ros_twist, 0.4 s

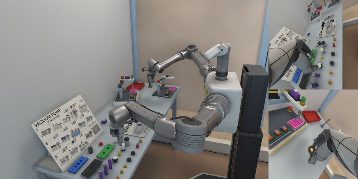R 583 -440 929, -7 16 -99, 38 -91 -17, 12, tips 17 31 122, 19 70 123, 7 49 67, -12 46 60. L 545 377 932, 0 0 -100, -59 81 0, 18, tips 15 -27 134, 17 -75 135, 7 -47 80, -11 -44 71. Base. Camera 145 1240 1583, 31 -88 -36, -95 -31 -5

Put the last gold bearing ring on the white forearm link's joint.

right_twist: {linear: {x: -0.041, y: -0.233, z: 0.042}, angular: {x: 0.00, y: 0.00, z: -0.62}}
right_gripper: {position: 0.000}
right_thumb: {thumb_x: 0.000, thumb_y: 0.000, thumb_z: 0.000}
right_index: {index_x: 0.000, index_y: 0.000, index_z: 0.000}
right_middle: {middle_x: 0.000, middle_y: 0.000, middle_z: 0.000}
right_ring: {ring_x: 0.000, ring_y: 0.000, ring_z: 0.000}
left_twist: {linear: {x: 0.000, y: -0.001, z: 0.000}, angular: {x: 0.00, y: 0.00, z: 0.00}}
left_gripper: {position: 0.018}
left_thumb: {thumb_x: 0.000, thumb_y: 0.000, thumb_z: 0.000}
left_index: {index_x: 0.000, index_y: 0.000, index_z: 0.000}
left_middle: {middle_x: 0.000, middle_y: 0.000, middle_z: 0.000}
left_ring: {ring_x: 0.000, ring_y: 0.000, ring_z: 0.000}
cmd_vel: {linear: {x: 0.000, y: 0.000}, angular: {z: 0.000}}
